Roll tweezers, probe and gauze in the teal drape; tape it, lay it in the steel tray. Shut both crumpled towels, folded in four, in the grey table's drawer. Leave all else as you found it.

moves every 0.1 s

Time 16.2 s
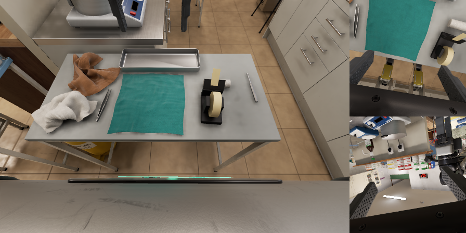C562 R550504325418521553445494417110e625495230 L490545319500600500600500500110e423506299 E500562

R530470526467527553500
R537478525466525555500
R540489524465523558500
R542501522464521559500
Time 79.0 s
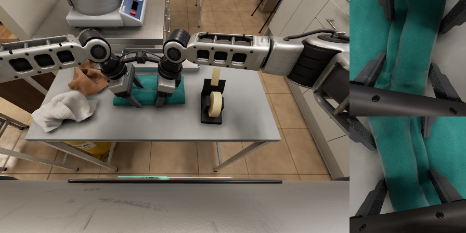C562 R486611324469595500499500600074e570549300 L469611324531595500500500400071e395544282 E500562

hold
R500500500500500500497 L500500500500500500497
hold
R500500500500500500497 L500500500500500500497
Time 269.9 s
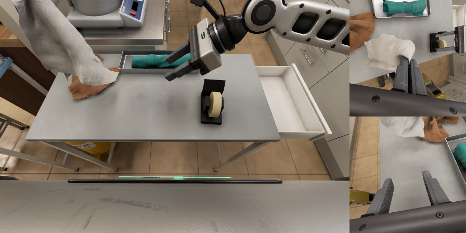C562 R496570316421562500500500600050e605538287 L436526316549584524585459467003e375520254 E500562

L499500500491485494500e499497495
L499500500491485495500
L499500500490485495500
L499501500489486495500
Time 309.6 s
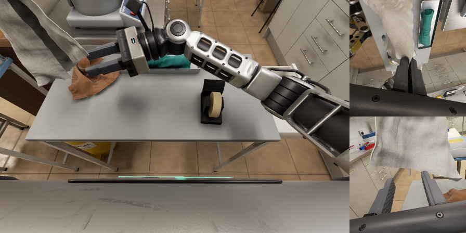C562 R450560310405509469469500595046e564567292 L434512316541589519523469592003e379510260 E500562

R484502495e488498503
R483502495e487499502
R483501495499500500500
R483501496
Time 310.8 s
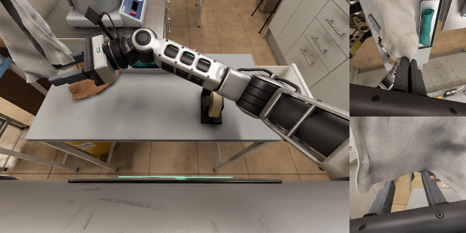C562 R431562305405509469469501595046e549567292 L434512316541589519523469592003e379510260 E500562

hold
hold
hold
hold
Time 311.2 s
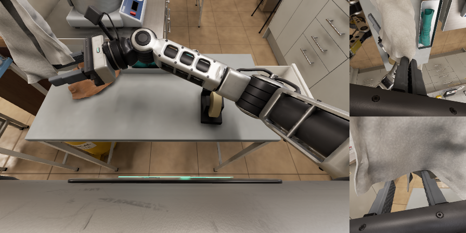C562 R431562305405509469469501595046e549567292 L434512316541589519523469592003e379510260 E500562

hold
hold
hold
hold
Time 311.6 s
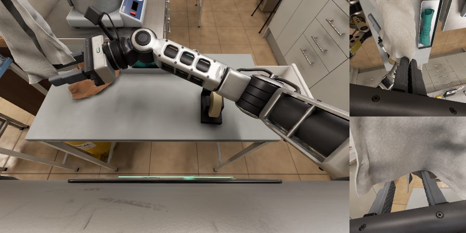C562 R431562305405509469469501595046e549567292 L434512316541589519523469592003e379510260 E500562

hold
hold
hold
hold
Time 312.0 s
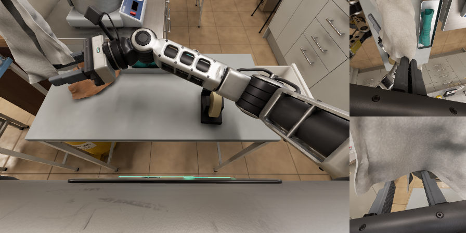C562 R431562305405509469469501595046e549567292 L434512316541589519523469592003e379510260 E500562

hold
hold
R500501500500500500485
R499502501500500500475
R498503501
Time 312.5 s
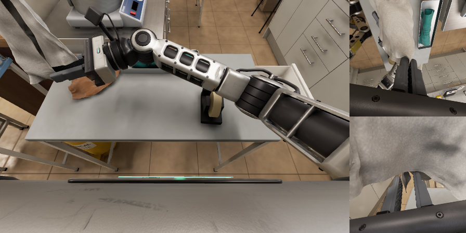C562 R431563305405509469469501595021e548567292 L434512316541589519523469592003e379510260 E500562

R497504500
R497504500
R496502500
R496501499
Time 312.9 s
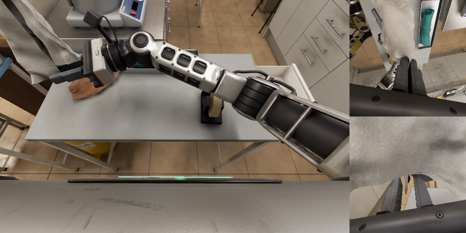C562 R430564305405508469469501595021e547567292 L434512316541589519523469592003e379510260 E500562

R497501499
hold
hold
R500500500
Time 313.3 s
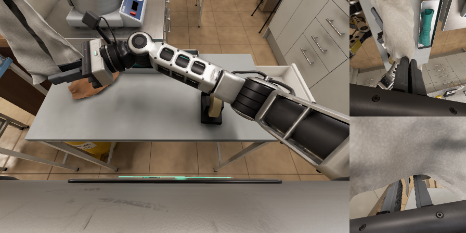C562 R429564305405509469469501595021e546567291 L434512316541589519523469592003e379510260 E500562

hold
hold
hold
hold
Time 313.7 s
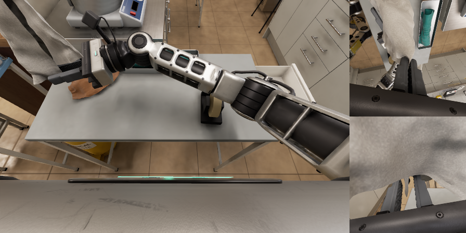C562 R429564305405509469469501595021e546567291 L434512316541589519523469592003e379510260 E500562

hold
hold
hold
hold
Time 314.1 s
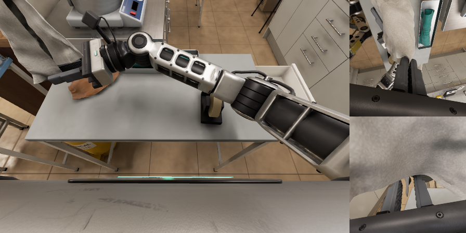C562 R429564305405509469469501595021e546567291 L434512316541589519523469592003e379510260 E500562

hold
hold
hold
hold
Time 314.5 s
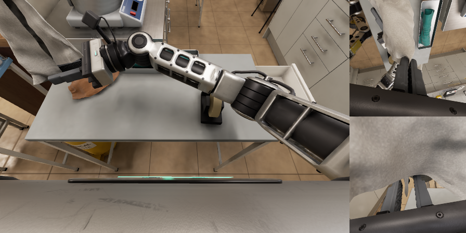C562 R429564305405509469469501595021e546567291 L434512316541589519523469592003e379510260 E500562

hold
hold
hold
hold
hold
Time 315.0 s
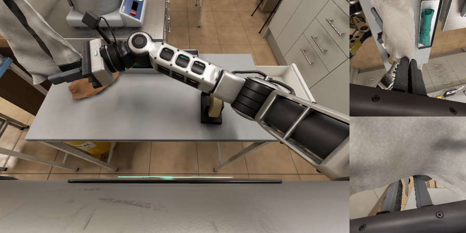C562 R429564305405509469469501595021e546567291 L434512316541589519523469592003e379510260 E500562

R500500500500500500490
hold
hold
hold
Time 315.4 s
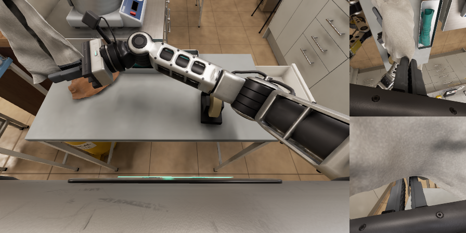C562 R429564305405509469469501595011e546567291 L434512316541589519523469592003e379510260 E500562

hold
hold
hold
hold
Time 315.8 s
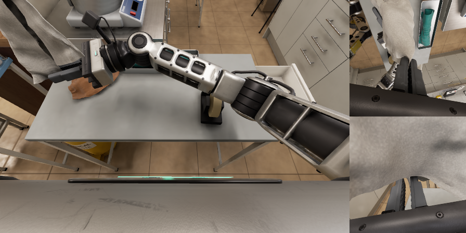C562 R429564305405509469469501595011e546567291 L434512316541589519523469592003e379510260 E500562

hold
hold
hold
hold
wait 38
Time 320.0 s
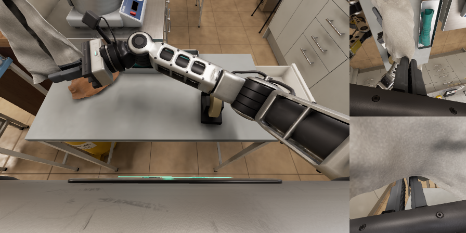C562 R429564305405509469469501595011e546567291 L434512316541589519523469592003e379510260 E500562

R500500500500500500495
R500500500500500500495
hold
hold
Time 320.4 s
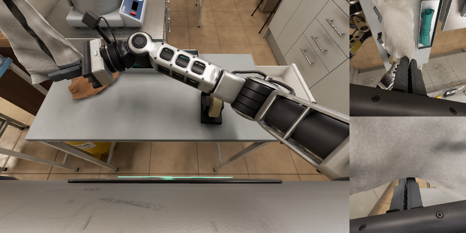C562 R429564305405509469469501595002e546567291 L434512316541589519523469592003e379510260 E500562

hold
hold
hold
hold
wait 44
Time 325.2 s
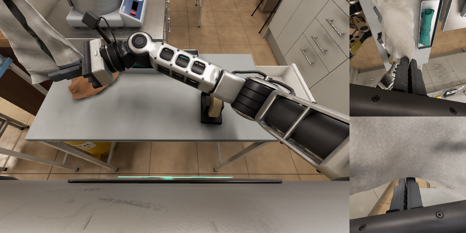C562 R429564305405509469469501595002e546567291 L434512316541589519523469592003e379510260 E500562

R501500500500500499500
R502500500501500498500 L500500500499500499500
R504500500501501497500 L500500501499499498500
R506500500501502496500e511491508 L500501501499499498500e499498498
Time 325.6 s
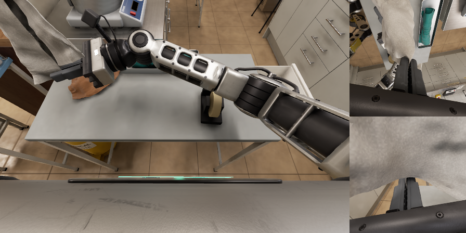C562 R430564305405512470470501595002e548566292 L434512316543589519522470593003e379510260 E500562

R508500500502502494500 L500501501498499498500
R511500500503502492500 L500500501497499497500
R515499500503503491500 L500502501497499495500
R518498500503503489500 L499503501496498495500
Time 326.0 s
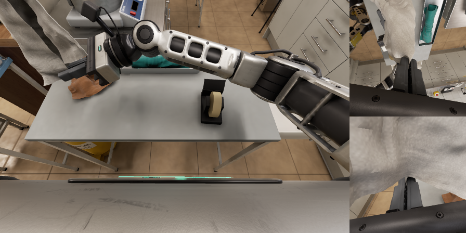C562 R436564305407526475474500597002e555559297 L434513316547587515519473594003e379510260 E500562

R520497500504504488500 L498503501496498495500
R522496501504504488500e522461513 L497504502496498494500
R524495501504504487500 L494506502496498494500
R526493501504504487500 L492508501496498494500
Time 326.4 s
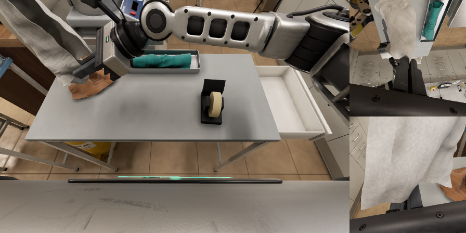C562 R446562305412545483480498598002e565542303 L432515317554583512514477596003e378512259 E500562

R528492500504504487500 L491509501496498494500
R528491501504504487500 L491511501496498495500
R526488501504503487500 L492513500496498495500
R524486501504503488500 L493514499496498495500
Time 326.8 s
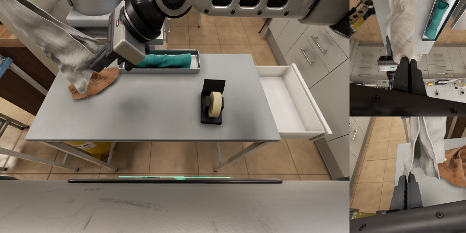C562 R458557306422562492485495599002e573526304 L428520317561579508509482598003e376515255 E500562

R523484502504504489500e509467496 L494516498496498495500
R523482504503504489500e507468495 L495519498496498495500
R521480504503503489500e506470494 L495521498496498495500
R519479504503503489500 L496522498497498495500
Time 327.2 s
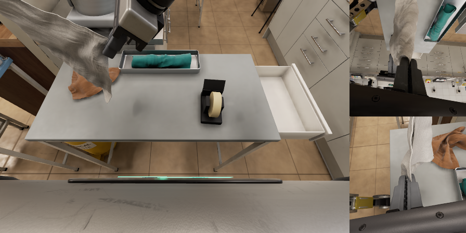C562 R468549308433574500490491599002e577512302 L426529317567574506505488599003e374519251 E500562

R516480504504503488500 L499521497497499495500
R513480505504504488500 L501520497496499495500
R510481505504504488500 L504520497496498495500
R509481505504504487500 L508520496496498494500
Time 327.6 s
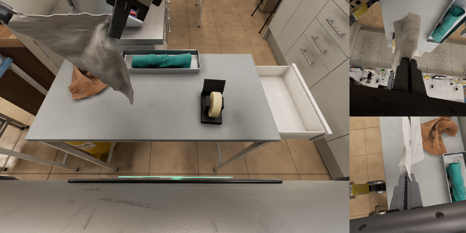C562 R474540310448585508494487599002e575500299 L427538315573569503502493600003e373522246 E500562

R508481505504504487500 L511519496496498494500
R508483505504504487500 L512517497496498494500
R507486505504504487500 L512515498496498495500
R506489504504504488500e483478491 L512512498496498495500
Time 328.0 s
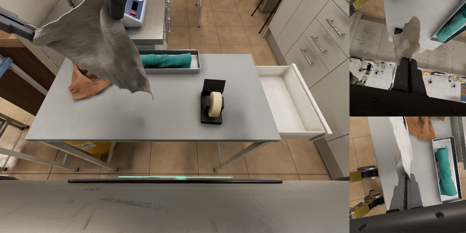C562 R477533312467593516497482598002e568490296 L433545314578562502499499600003e373524244 E500562

R506491503504504488500 L512510498496498495500
R505492503504504489500 L512509499496498495500
R504494503504504490500 L510507499496498495500
R503496502503503491500 L509504499497499496500
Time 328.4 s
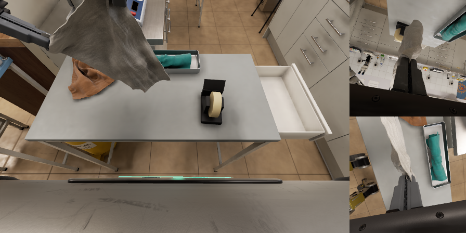C562 R479530313484596523499476597002e561483292 L438549313583556500496505600003e373525244 E500562

R502497501502502493500 L507503499498499497500
R502498501502501495500 L506502500498499498500
R501499501501501497500 L504501500
R501500501501501498500 L503501500500500499500
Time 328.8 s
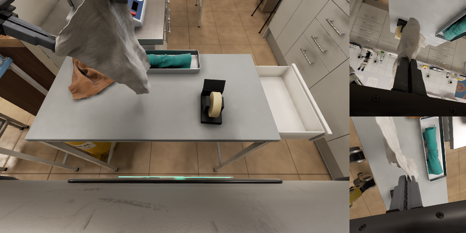C562 R480529313491596526499474597002e557481291 L440550313584553500495507600003e373525244 E500562

L501500500500500499500
hold
hold
hold
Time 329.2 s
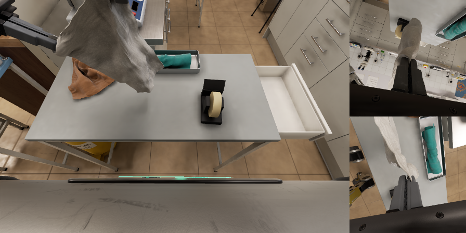C562 R480529314491596526499474596002e556481291 L440550313585553500495507600003e373525244 E500562

hold
hold
hold
hold
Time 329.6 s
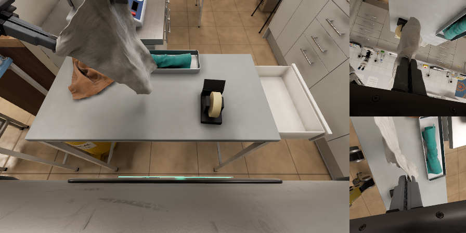C562 R480529314491596526499474596002e556481291 L440549313585553500495507600003e373525244 E500562

hold
hold
hold
hold
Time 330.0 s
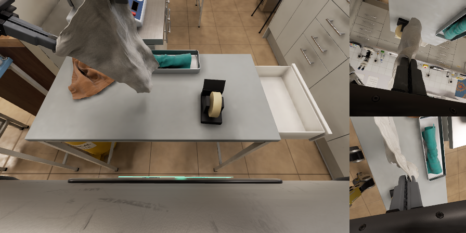C562 R480529314491596526499474596002e556481291 L440549313585553500495507600003e373525244 E500562

hold
hold
hold
hold
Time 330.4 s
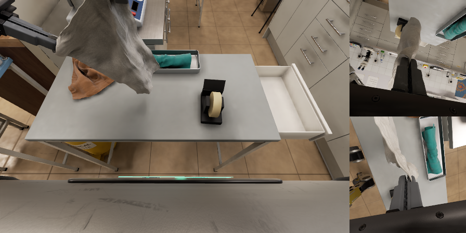C562 R480529314491596526499474596002e556481291 L440549313585553500495507600003e373525244 E500562

hold
hold
hold
hold
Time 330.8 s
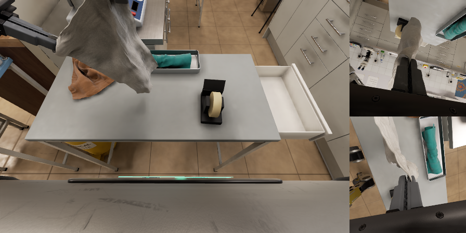C562 R480529314491596526499474596002e556481291 L440549313585553500495507600003e373525244 E500562

hold
L500500500500500500537
hold
hold
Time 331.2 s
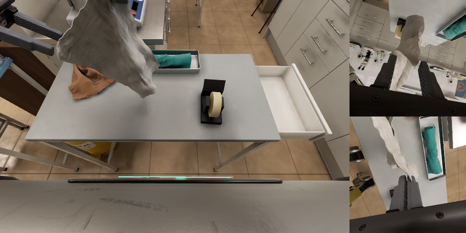C562 R480529314491596526499474596002e556481291 L440549313585553500495507600040e373525244 E500562

hold
hold
hold
hold
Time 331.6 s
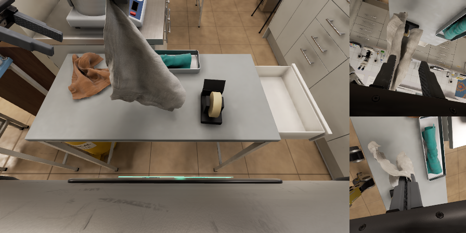C562 R480529314491596526499474596002e556481291 L440549313585553500495507600040e373525244 E500562

L497500500500500499500
L493499500500500497500
L487498500501500495500
L483497501501500494505
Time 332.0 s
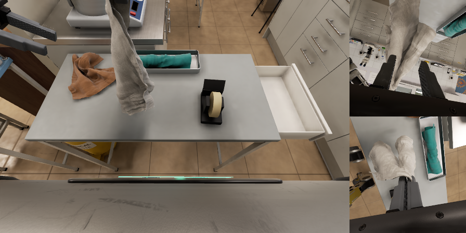C562 R480529314491596526499474596002e556481291 L437549313587549500496507600040e372525243 E500562

L482498501501501492500
L484499500502501491500
L485503500502501490500
L487505500502500490500
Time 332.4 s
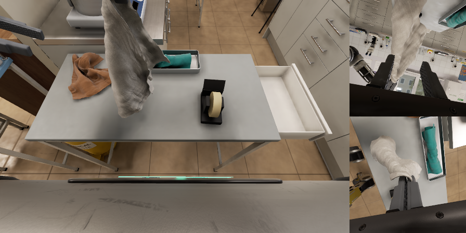C562 R480529314491596526499474596002e556481291 L429549313594535500498505600045e372526241 E500562

L491506500502500493500
L495505500501500496500
L497504500500501496500
L497504500501501497500
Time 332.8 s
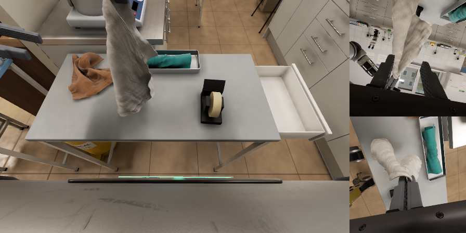C562 R480529314491596526499474596002e556481291 L426551313596528500499503600045e372527241 E500562

Re499500500 L497504501501500497500e500506501
L497504500500500497500e501509501
Re500502500 L496506500500500496500e501512500
L495508500501501495500e502515501
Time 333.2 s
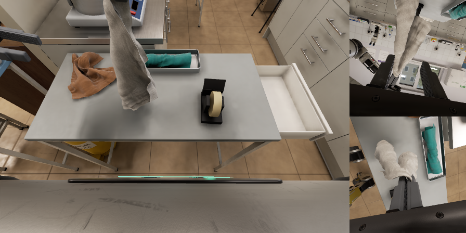C562 R480529314491596526499474596002e556480291 L425553313597523500499502600045e372530242 E500562

L495512499501501494500e502517501
L495511500501500494500e502516500
L496509500501500495500e502512500
L498506499501500497500e502509500
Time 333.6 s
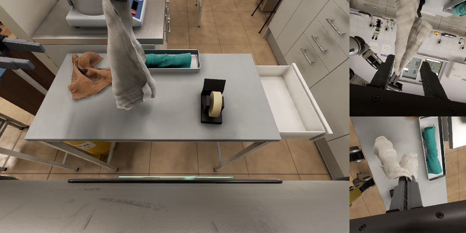C562 R480529314491596526499474596002e556481291 L423557313599515500500500600045e373536242 E500562

L499503500e501504500
hold
hold
hold
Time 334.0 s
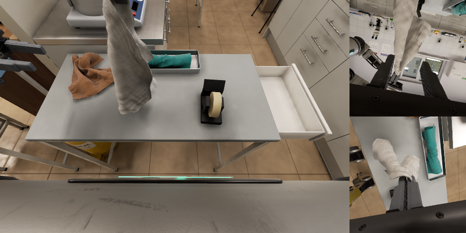C562 R480530314491596526499474596002e556481291 L422558313599514500499500600045e373538242 E500562

hold
hold
hold
hold
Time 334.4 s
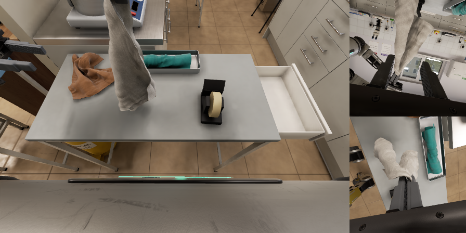C562 R480530314491596526499474596002e556481291 L423558313599514500500500600045e373538242 E500562

hold
hold
hold
hold
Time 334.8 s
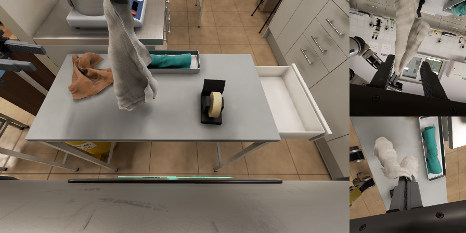C562 R480530314491596526499474596002e556481291 L423558313599514500500500600045e373538242 E500562

hold
hold
hold
hold
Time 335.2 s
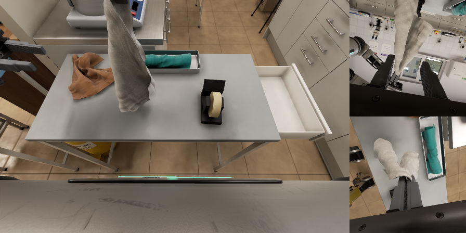C562 R480530314491596526499474596002e556481291 L422558313599514500500500600045e373538242 E500562

hold
hold
hold
hold
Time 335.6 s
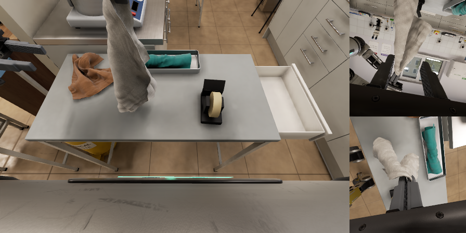C562 R480530314491596526499474596002e556481291 L422558313599514500500500600045e373538242 E500562

hold
hold
hold
hold
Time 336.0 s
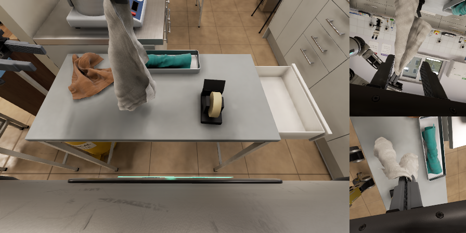C562 R480530314491596526499474596002e556481291 L423558313599514500500500600045e373538242 E500562

hold
hold
hold
hold
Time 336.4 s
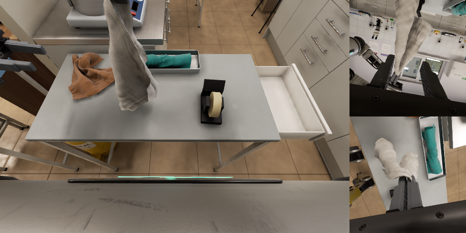C562 R480530314491596526499474596002e556481291 L423558313599514500500500600045e373538242 E500562

hold
hold
hold
hold
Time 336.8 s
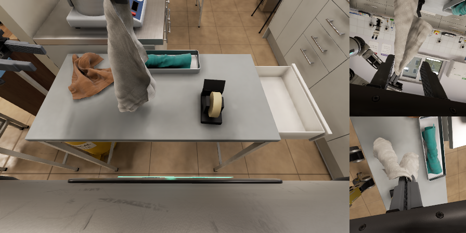C562 R480530314491596526499474596002e556481291 L423558313599514500500500600045e373538242 E500562

hold
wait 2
R500500500500501500500
R500500500499503501500
R500500500499504501500
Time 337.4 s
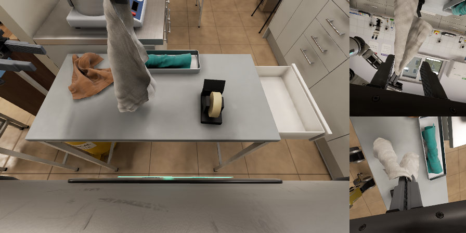C562 R480530314491596526502474597002e556481291 L422558313599514500499500600045e373538242 E500562

R500500500499506501500
R501499500499509502500
R501499500499511503500
R501499501498513503500e500496496
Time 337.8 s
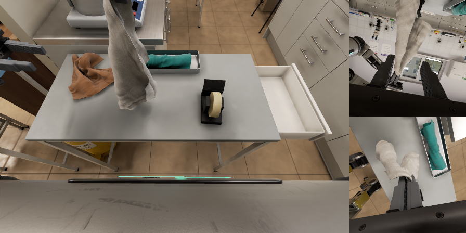C562 R480529313492596525515476596002e556480291 L423558313599514500500500600045e373538242 E500562

R501499501498515503500
R501499501498517504500
R501499501498517504500
R501498501497518504500
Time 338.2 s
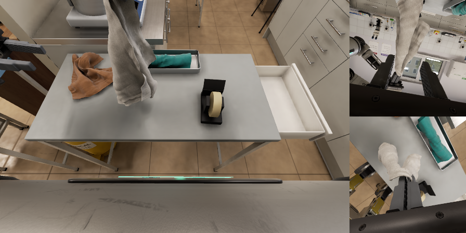C562 R481529314492597524539481590002e556479289 L423558313599514500500500600045e373538242 E500562

R501499501497518504500
R501499502498518504500
R502498502498518504500e500495496
R501498501497517504500
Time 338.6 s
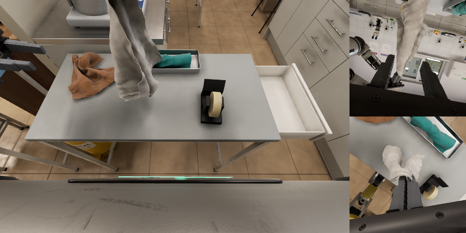C562 R481528315493597522564487576002e556477288 L423558313599514500499500600045e373538242 E500562

R501499501497517503500
R501499502498518503500
R501498503498518503500
R502498502497518503500e498495496
